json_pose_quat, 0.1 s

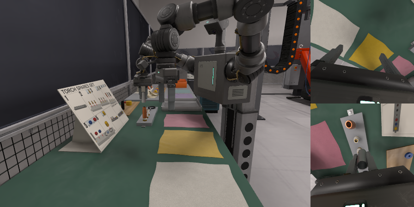R 514 -90 148, 0 0 -100, 95 -32 0, 25. L 504 384 216, 0 0 -100, 0 -100 0, 110. Base. Camera 667 945 349, -21 -95 -23, -97 22 -3
{"right": {"position": [0.514, -0.090, 0.148], "rotation": [0.000, 0.812, 0.583, 0.000], "gripper": 0.025}, "left": {"position": [0.504, 0.384, 0.216], "rotation": [0.000, 1.000, -0.001, 0.000], "gripper": 0.110}, "base": [0.000, 0.000, 0.000]}

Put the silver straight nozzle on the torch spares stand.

{"right": {"position": [0.509, -0.068, 0.145], "rotation": [-0.002, 0.813, 0.583, 0.001], "gripper": 0.000}}
